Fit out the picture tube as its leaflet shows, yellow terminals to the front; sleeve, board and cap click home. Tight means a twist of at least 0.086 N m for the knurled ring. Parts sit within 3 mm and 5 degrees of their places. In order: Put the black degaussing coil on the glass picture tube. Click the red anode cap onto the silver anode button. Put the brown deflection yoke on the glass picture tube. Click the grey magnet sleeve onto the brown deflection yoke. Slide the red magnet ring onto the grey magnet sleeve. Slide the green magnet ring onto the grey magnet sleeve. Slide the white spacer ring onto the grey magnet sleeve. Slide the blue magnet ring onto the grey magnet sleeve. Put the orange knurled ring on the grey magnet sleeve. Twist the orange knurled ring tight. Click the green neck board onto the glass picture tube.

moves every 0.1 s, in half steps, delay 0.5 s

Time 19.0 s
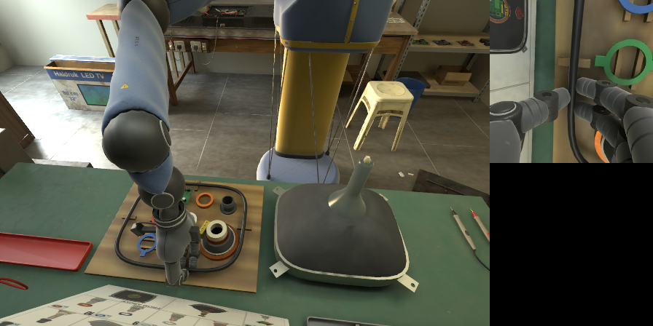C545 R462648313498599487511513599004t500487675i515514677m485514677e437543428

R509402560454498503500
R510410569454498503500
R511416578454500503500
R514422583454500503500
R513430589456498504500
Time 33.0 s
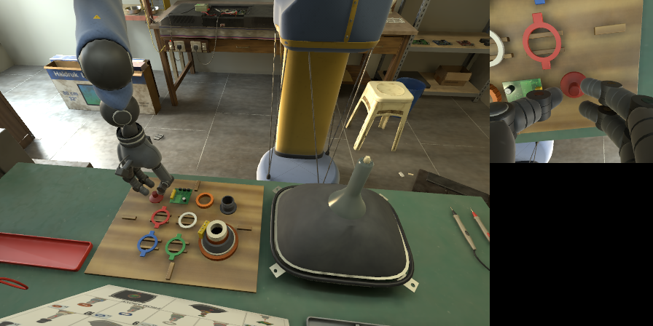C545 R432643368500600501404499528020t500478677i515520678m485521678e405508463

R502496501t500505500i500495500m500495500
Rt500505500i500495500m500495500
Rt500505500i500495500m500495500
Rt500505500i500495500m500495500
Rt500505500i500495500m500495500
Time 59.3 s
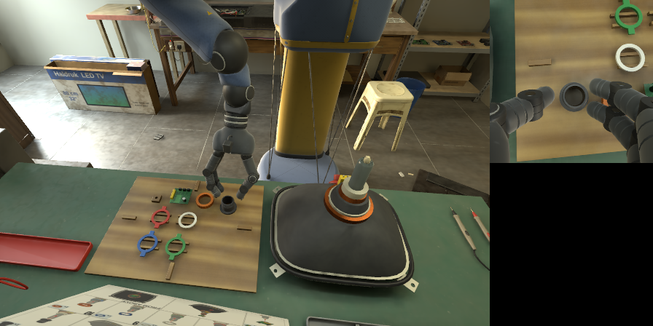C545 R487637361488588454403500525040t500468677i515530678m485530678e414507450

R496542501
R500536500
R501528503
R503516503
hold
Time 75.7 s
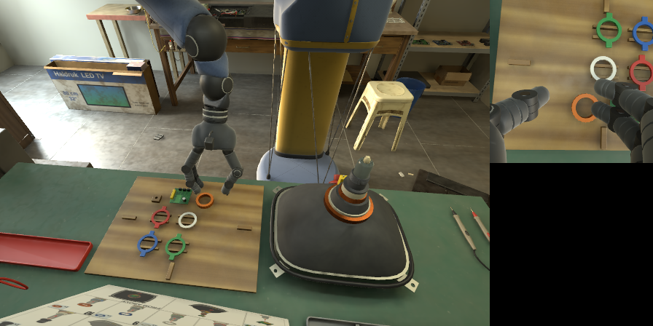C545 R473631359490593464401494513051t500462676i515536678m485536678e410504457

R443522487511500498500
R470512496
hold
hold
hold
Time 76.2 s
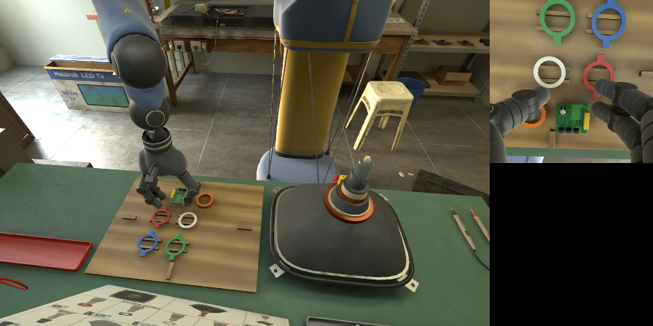C545 R447638353498600495401499512051t500462676i515536678m485536678e414504450

R497516501
R494534500499500502500
R496538501
R500528500
R501518503
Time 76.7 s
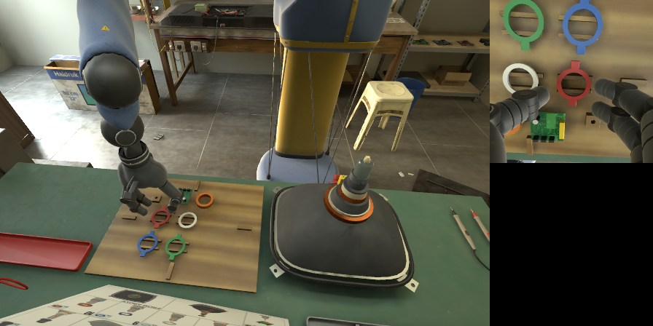C545 R439641351500600500401500512051t500462676i515536678m485536678e416506447

R503512503
hold
hold
hold
R501496503t500503500i500501500
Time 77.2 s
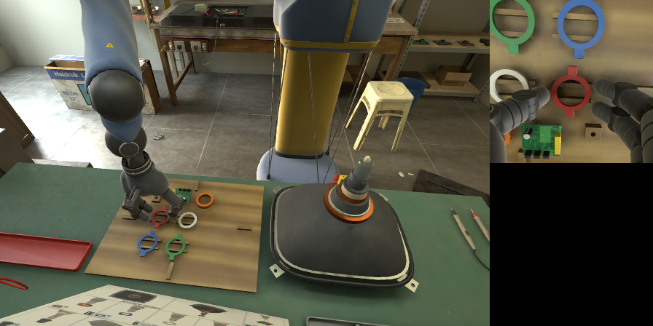C545 R438649351499600500401499512051t500462676i515536678m485536678e417510446

Rt500504500
Rt500504500
Rt500504500
Rt500504500
Rt500504500
Rt500499500
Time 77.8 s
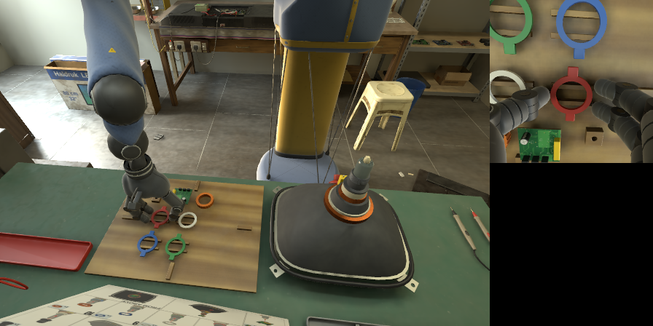C545 R438650351499600500401499512051t500463676i515537678m485537678e417511445

Rt500502500i500498500m500497500
Rt500505499i500495500m500495499
Rt500504499i500496500m500496499
Rt500505498i500496499m500495499
Rt500506498i500496499
hold
Rt500505499
hold
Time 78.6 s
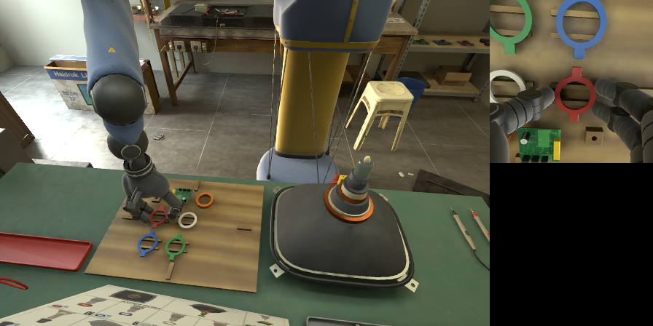C545 R438650351499600500401499512045t500468676i515537678m485536678e417511446

R504494501
R504486501
R506470502497498501500
R517444500495500502500
R534424499488500504500
R558416497478500507500e481458531
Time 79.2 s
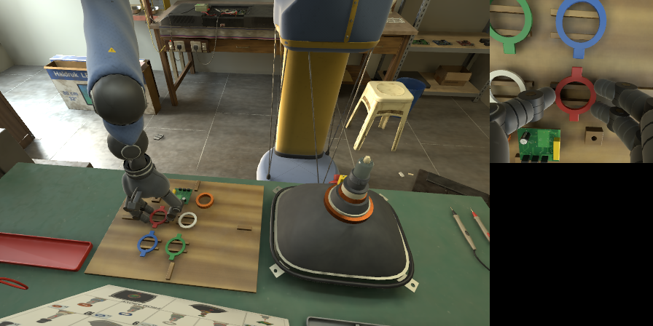C545 R438650351499600500401499512043t500470676i515536678m485535678e417511446

R575420498471500511500
R584428497466500512500
R584438495464500511500
R582442495463500508500
R586442496462500506500
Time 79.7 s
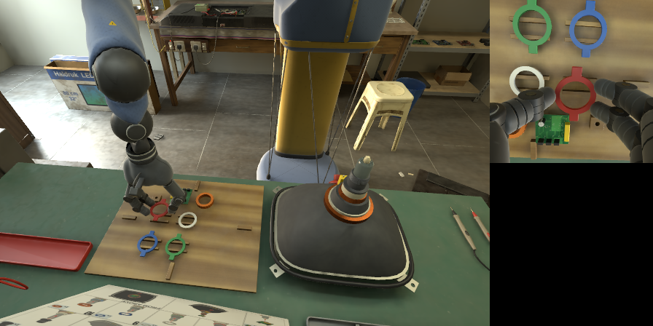C545 R442638350496600493401497512043t500470676i515536678m485535678e415506449

R591438495465498505500e498490506
R593432494468498502500e506486496
R594432492475498498500e513482486
R593434494485498495500
R594432492492498493500
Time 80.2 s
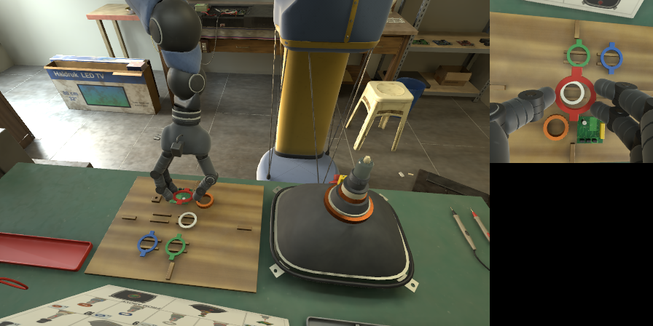C545 R463621348487592463401491514043t500470676i515536678m485535678e411499457

R594430490496498492500
R592432490503498492500e538462463
R592432490508498490500e549456458
R593430488516498491500
R595430489522498493500
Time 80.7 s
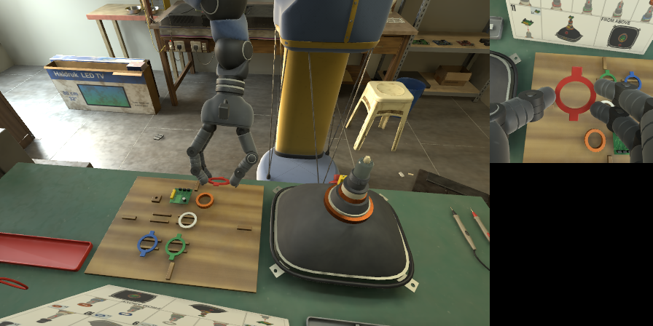C545 R487604345488581443401495514043t500470676i515536678m485535678e414493454

R598434487527500495500
R602444487529500495500e590454436
R606454486530500498500
R611466486527500501500
R613482486525500502500
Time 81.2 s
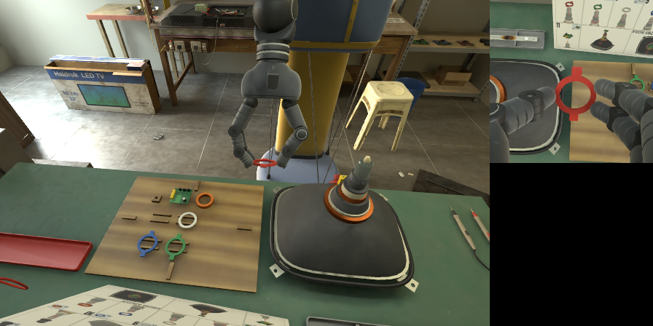C545 R511586342495586448401502512043t500470676i515536678m485535678e426482443

R610494487520500503500e618488435
R594500490512500502500e606470456
R572500493506500502500e583470474
R539498499e545486486
hold
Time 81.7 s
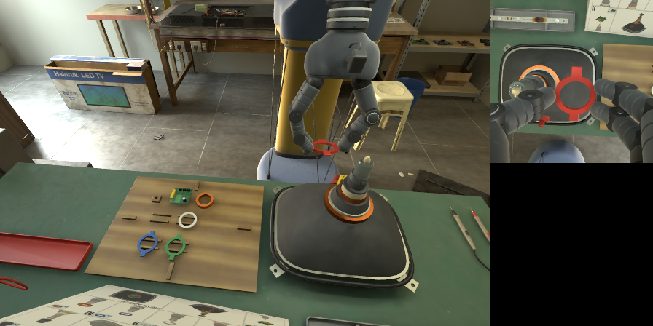C545 R539575339497596471401501513043t500470676i515536678m485535678e451470425

hold
hold
R503514499504500499500
R503530499513500498500
R503546499522500497500e525530477
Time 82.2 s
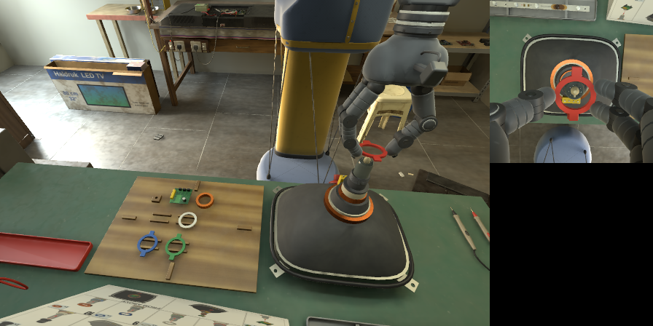C545 R557576336496598479401498513043t500470676i515536678m485535678e474464415

R501552496525500496500e539516478
R501550498520500496500e539514480
R502540501513500498500e526524481
R501536503506500500500
R501534503
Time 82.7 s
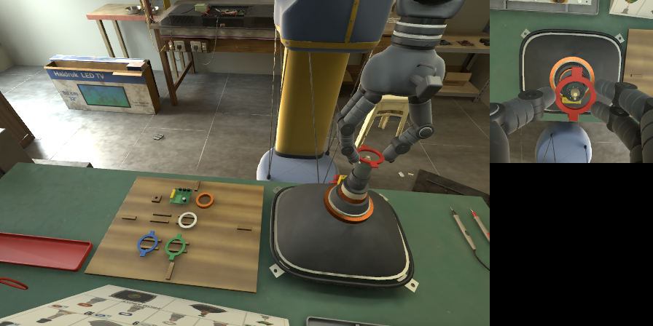C545 R557580336497599486401499513043t500470676i515536678m485535678e475466413

R501532503500500500500
R503526503t500503500m500497500
R504514501t500501500i500499500m500499500
Rt500499500i500501500m500501500
Rt500498500i500503500m500502500
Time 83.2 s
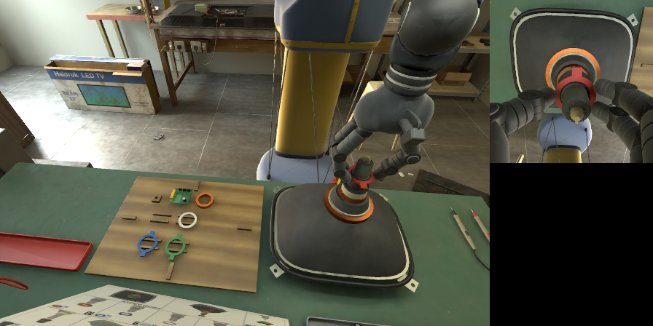C545 R557593336499600499401499513043t500470676i515536678m485535678e482471409

Ri500503500m500503500
R501498503
Rt500496500i500499500m500501500
Rt500496500i500498500m500499500
Rt500496500
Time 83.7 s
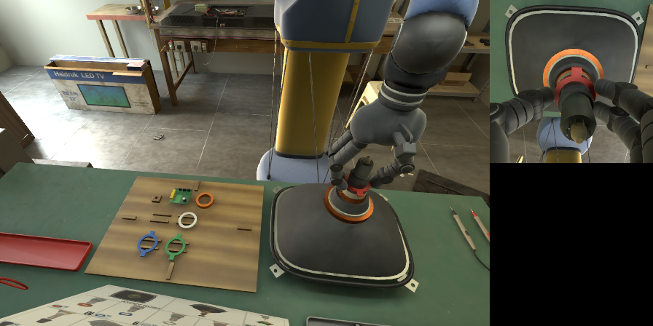C545 R557598336499600499401499513046t500468676i515537678m485535678e482475408

hold
hold
R501472503
R501450496
R497446472
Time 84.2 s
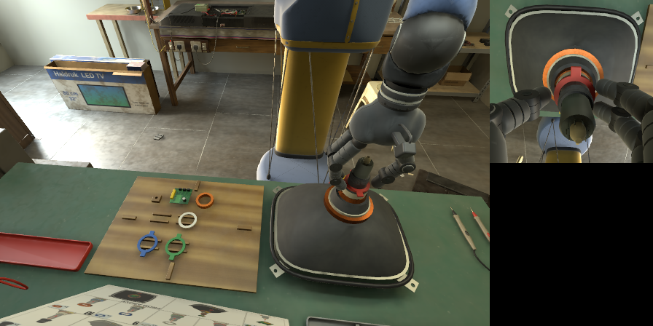C545 R557598336499600499401499513051t500464676i515538678m485537678e482475408

R487462447
R455476446492500499500
R422488462482500498500
R396502487471500498500
R394516506465500498500e375506556
R404528513461500501500
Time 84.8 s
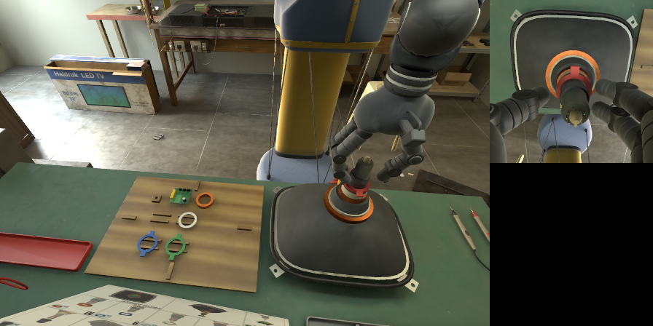C545 R556591333499600499401499513052t500462676i515537678m485537678e483471409

R415534513459500503500
R420544510459500503500
R418552510460500505500
R412558510461500508500
R409562511468502508500e406584550
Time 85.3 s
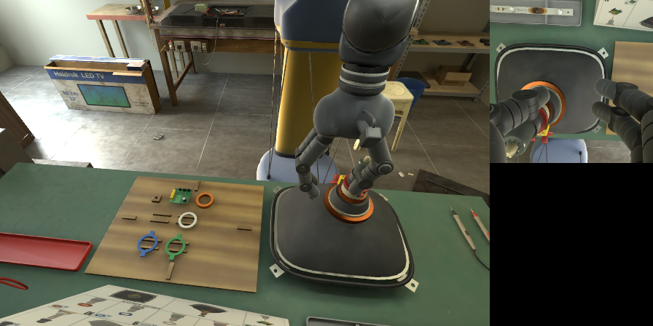C545 R535590325500598482401502513052t500462676i515537678m485536678e465470417

R408564510485502507500e422584543
R404564507504502506500e452556528
R410558503522502503500e482530509
R415554502533502503500e494528498
R417550501538500500500e497550490
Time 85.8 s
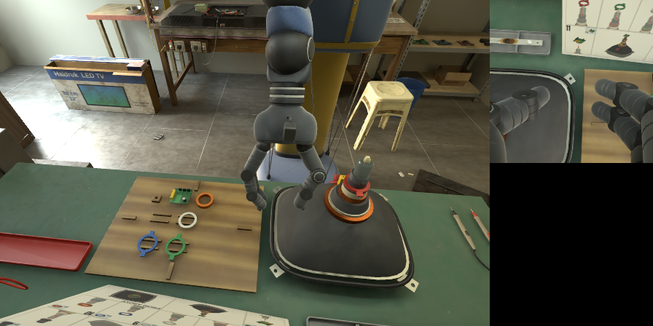C545 R512601326496586449401502512052t500462676i515537678m485536678e439479431

R419548502539500497500e503552484
R419548502540500495500e520536473
R422548500538500494500
R417552501536500493500
R413554501534502495500
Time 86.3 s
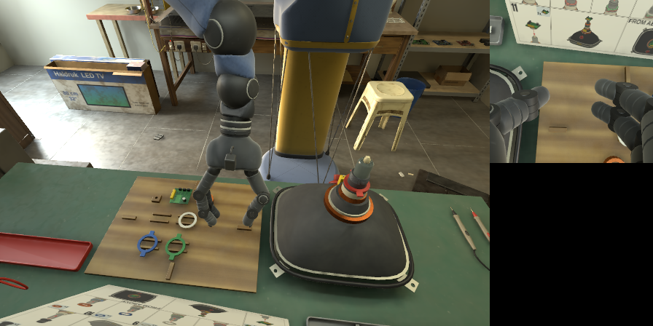C545 R488618327492589456401497513052t500462676i515537678m485536678e428492437

R423548501522500497500
R442536501511500499500
R467516503
R490500503
R501496503499500502500
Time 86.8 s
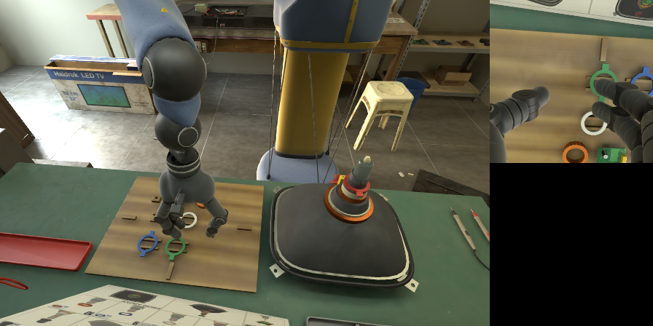C545 R466633328497599489401498511052t500462676i515537678m485536678e432501431

hold
R504502501
R503522503
R504542506
R504542506
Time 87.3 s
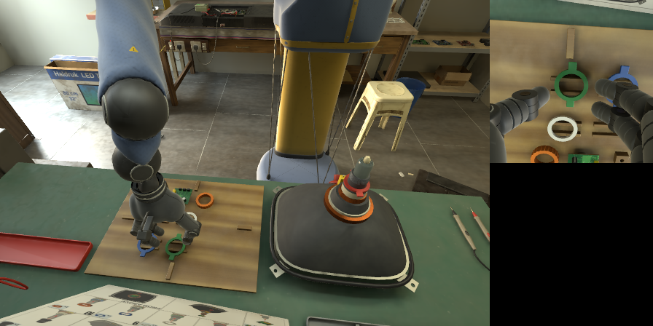C545 R453641328499600500401499512052t500462676i515537678m485536678e436507427

R505528504
R504512501
hold
hold
Rt500504500i500497500m500496500
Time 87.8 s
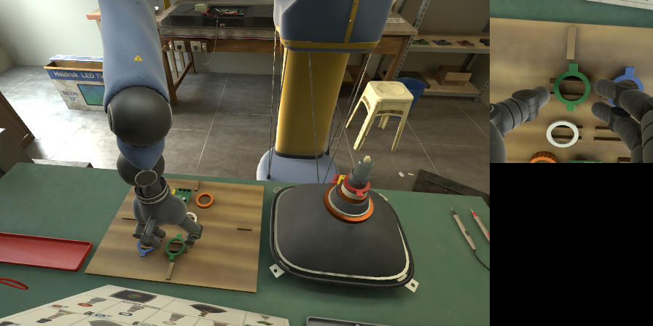C545 R453646329499600500401499512052t500462676i515537678m485536678e436510426

Ri500496500m500495500
Rt500505500
Rt500499500i500496500m500500501
Rt500501500i500499500m500499500
Rt500504499i500498500m500497499
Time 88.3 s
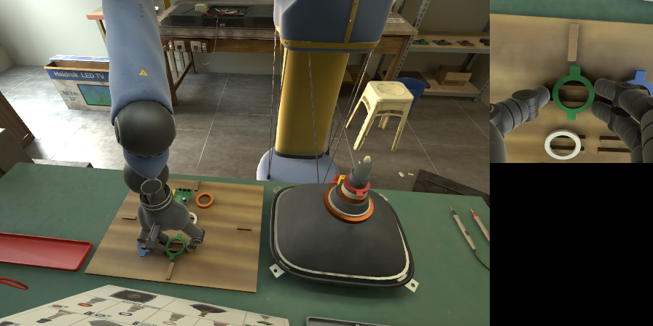C545 R453650329499600500401499512051t500462676i515536678m485536678e437513426

Rt500507499i500497500m500496499
Ri500497499
Rt500506499i500496499m500495499
Rt500506499i500495499
hold
R501496503
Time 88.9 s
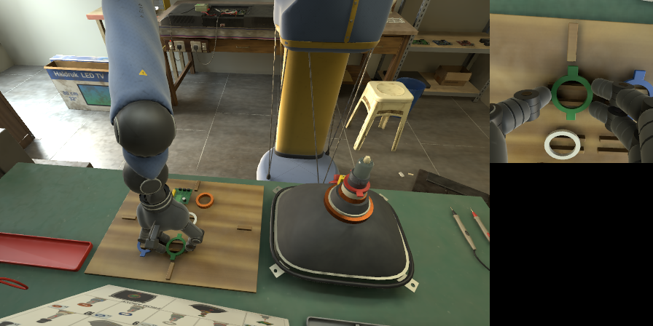C545 R453650329499600500401499512046t500465676i515533678m485533678e437513426

R503486503
R506470502
R516444501495500502500
R532422505488500504500
R552410509477500507500
R566414512470500508500
R572426512466500507500
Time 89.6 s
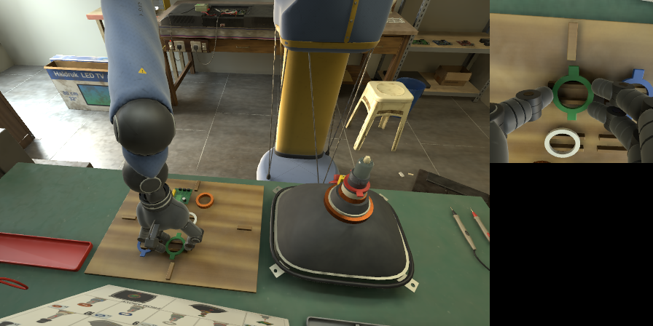C545 R453649329499600500401499512043t500466677i515533678m485531678e437512426

R574434511464500507500e467470539
R574438511462500506500
R577436510463500504500
R580432513464500500500
R585426512466500499500
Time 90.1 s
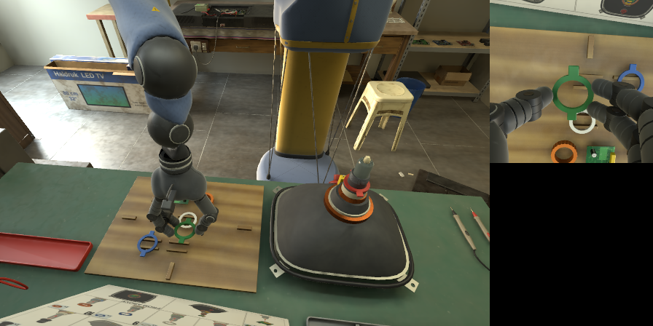C545 R465629330493598482401495512043t500466677i515533678m485531678e428501435

R587424511473500497500
R588426509482498496500e513474492
R588426507494498494500e525464483
R587422505507498492500e536458475
R585422504518500491500e547452468
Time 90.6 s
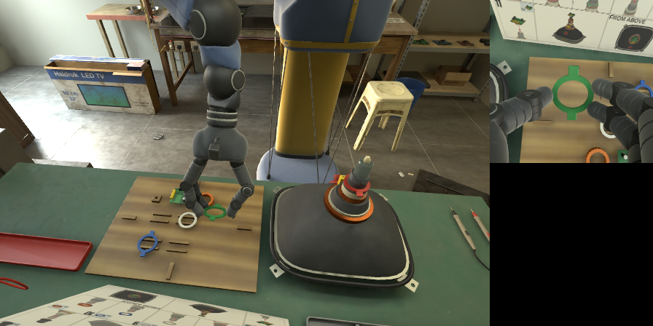C545 R484612332489586451401496514043t500466677i515533678m485531678e422494443

R587420505526500492500e561448460
R591428506530500493500e571448455
R595434506531500496500
R602446506530500498500
R610460506530502500500
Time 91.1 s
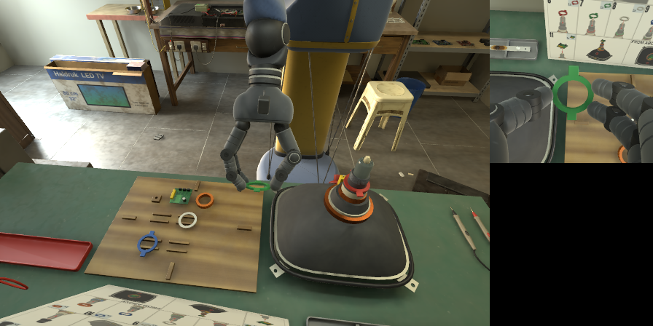C545 R507593333494583444401502513043t500466677i515533678m485531678e427485441

R614478508527502501500e618460439
R612490507522500503500e624452448
R595496507514500503500e601472459
R571502508
R538502507502500501500
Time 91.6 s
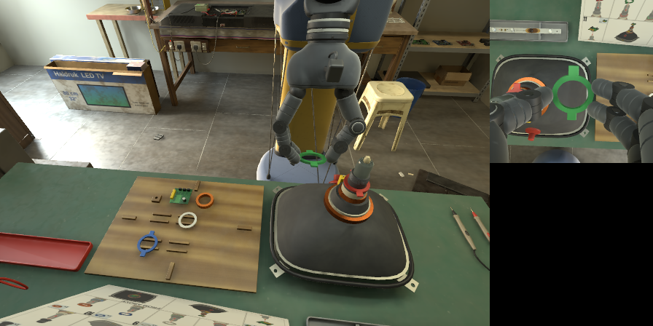C545 R532577335498594466401503514043t500466677i515533678m485531678e446471428

hold
hold
hold
hold
hold
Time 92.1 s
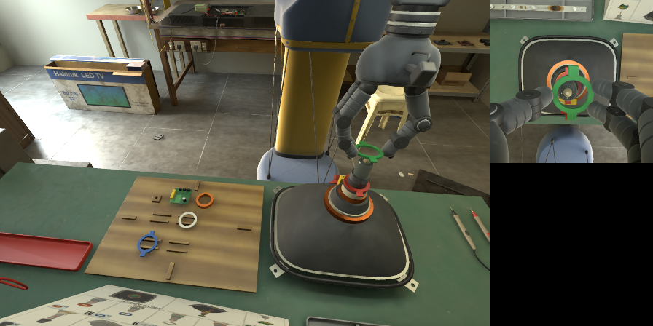C545 R555576336496598479401499515043t500466677i515533678m485531678e472463416

R506516500509500499500
R506538500518500498500
R505556498527500497500
R501560496527500497500
R501554498520500498500
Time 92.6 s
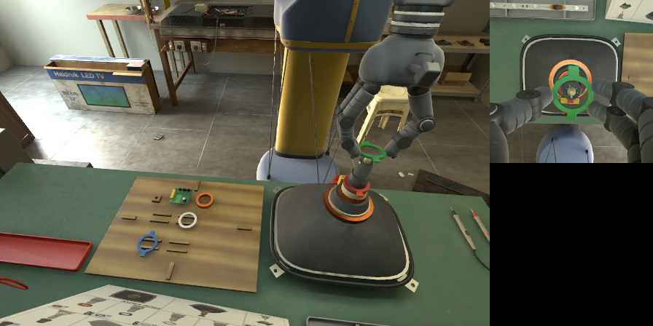C545 R556576336496598480401499515043t500466677i515533678m485531678e474463416

R501542503509500499500
R502534505
R502532505t500504499i500496499m500498500
R504520501t500501500i500498500m500499500
Rt500499500i500501500m500501500
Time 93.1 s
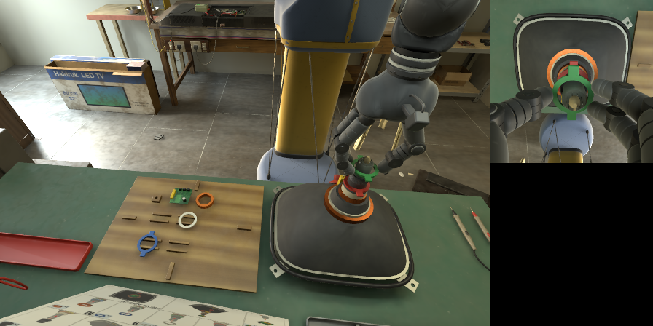C545 R556589336499600498401499515043t500466677i515533678m485531678e479471410

Rt500498500i500502500m500502500
Rt500496500i500503500m500503500
Rt500497500
R501498503
Ri500499500m500502500
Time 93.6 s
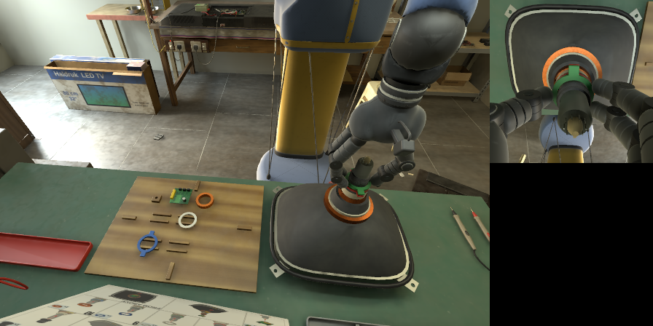C545 R556597336499600500401499515044t500466677i515534678m485531678e480478407

Ri500499500
hold
Ri500501500m500501500
hold
hold
R501472503
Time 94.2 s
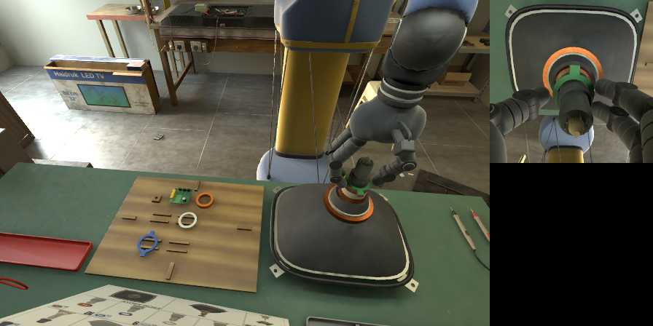C545 R556597336499600500401499515051t500463677i515536678m485535678e480478407

R502450507
R506448532e491468514
R504462556e479460523
R471472560494500500500e445466536
R434482549486500497500e409482549
R407502531476500496500
R398520513469500498500
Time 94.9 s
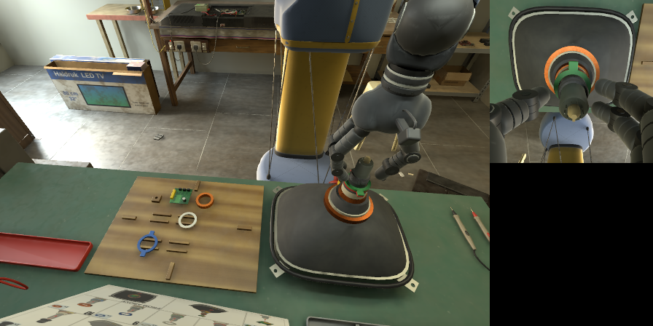C545 R556591337499600500401499515052t500462677i515537678m485536678e479475408

R405532505466500501500
R416538505463500502500
R420544506461500503500e409538555
R417550507462500506500e413542555
R415558507464500507500
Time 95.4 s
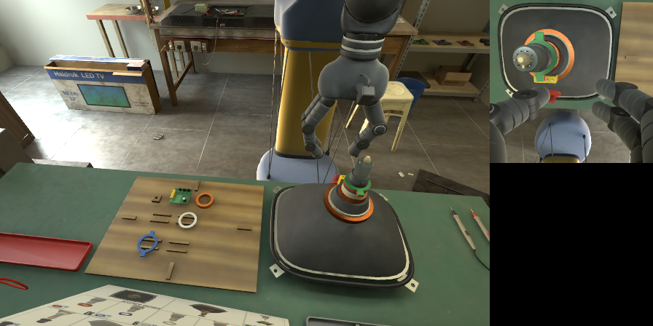C545 R542587348501599486401503515052t500462677i515537678m485536678e461468420

R411564505470500508500
R410564503484500509500
R411562501504502508500
R414558498520502505500e470542519
R417558496531500502500
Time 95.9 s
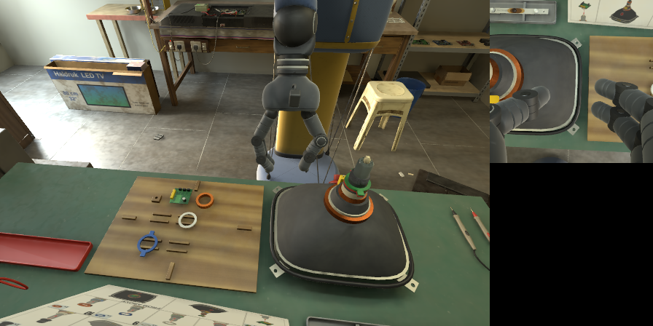C545 R518599348498589455401504513052t500462677i515537678m485536678e436476435

R417554496536500500500
R418552497539500499500e493548495
R421550496537500496500e497552490
R418552497537500496500e509544480
R417554496534500495500e518534472
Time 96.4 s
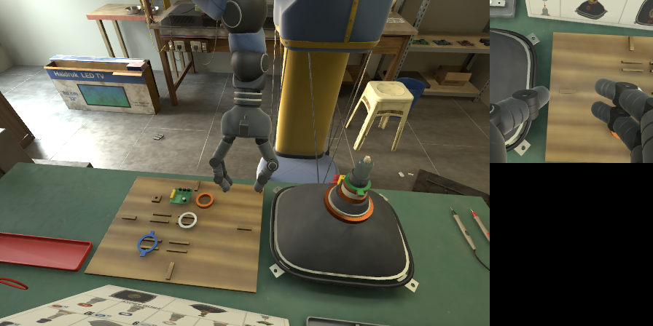C545 R494616348492589455401498514052t500462677i515537678m485536678e423489444

R417556496530500493500
R428548500520500496500
R445534500509500499500
R472516503
hold
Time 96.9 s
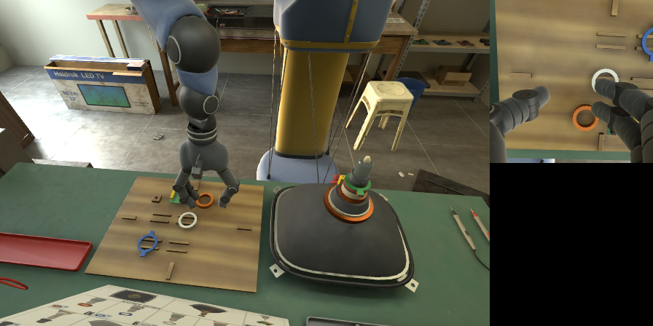C545 R472631348496599487401498512052t500462677i515537678m485536678e421498443

R502496501499500502500
hold
hold
R498522506t500497500i500503500m500503500
R495542507
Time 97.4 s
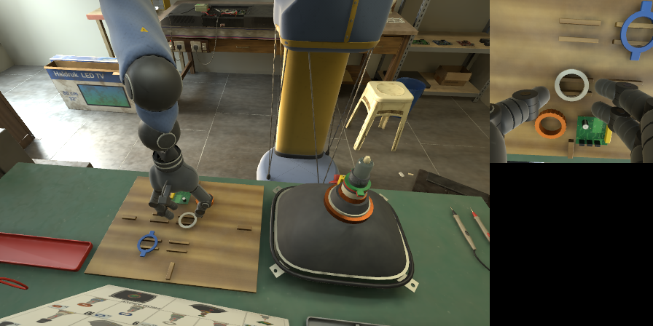C545 R458641348500600500401500512052t500462677i515537678m485536678e423505440

R495544507t500497500i500502500
R499528502
R503512503
hold
hold
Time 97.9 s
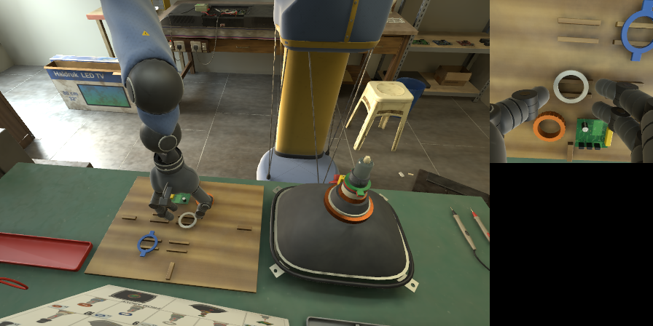C545 R457645348499600500401499512054t500461677i515538678m485538678e423506439

R502498501t500504500i500496500m500496500
Rt500505500i500495500m500495500
Rt500505500i500495500m500495500
Rt500505500i500495500m500501500
Rt500505500i500501500m500501500
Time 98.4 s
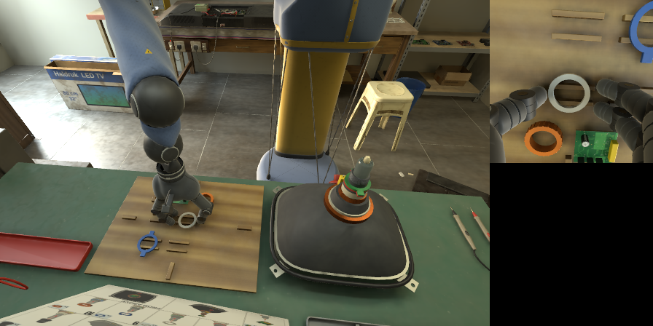C545 R457650349499600500401499512057t500459677i515539678m485539678e424510438

Rt500505500i500501500
Rt500505500
Rt500505500
Rt500502499i500497499m500498499
R501498503t500504499i500494499m500495499
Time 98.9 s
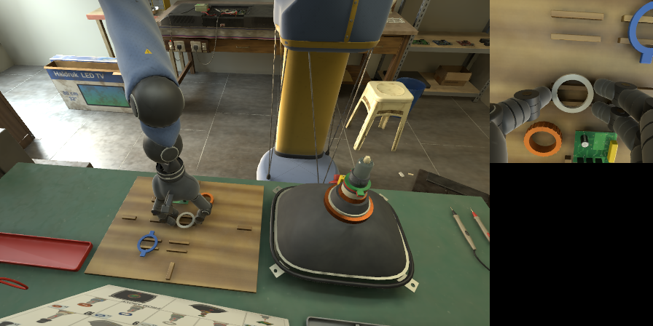C545 R456650348499600500401499512049t500465677i515536678m485537678e424510438

Rt500505498m500494499
Ri500494499
hold
Rt500505499
hold
R502496501
R502486501
R506470502
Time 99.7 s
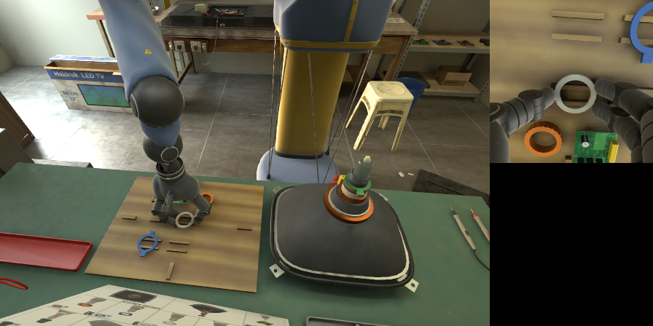C545 R457650349499600500401499512044t500470676i515536678m485536678e424510438

R516444501495500502500
R530422500488500504500
R549412500479500505500e483456526
R564416499472500507500
R573422498465500509500
R575428496463500508500
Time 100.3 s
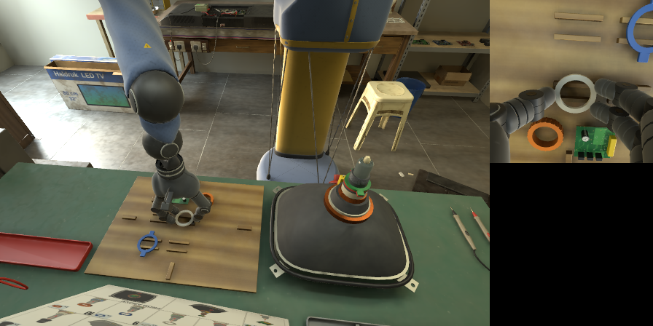C545 R457647348499600500401499512043t500470676i515536678m485534678e423508439

R577432497462500506500
R577434497463498504500
R580430496465498503500e497484508
R582426497468498500500e507478498
R586424496475498498500
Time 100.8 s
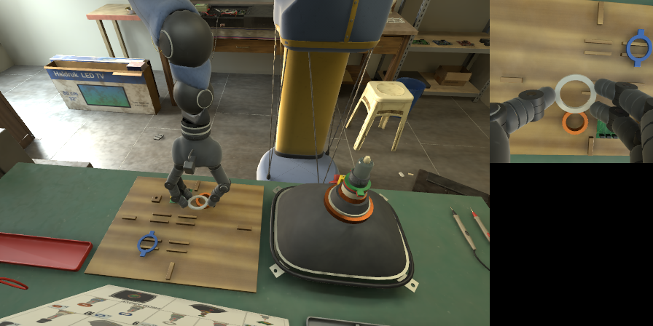C545 R471626347492597476401495512043t500470676i515536678m485534678e418498446

R585422493483498494500
R585424492494498494500
R584424491505498491500
R584420489515498493500e554446461
R584422489523498493500t500505499i500493499e566440455
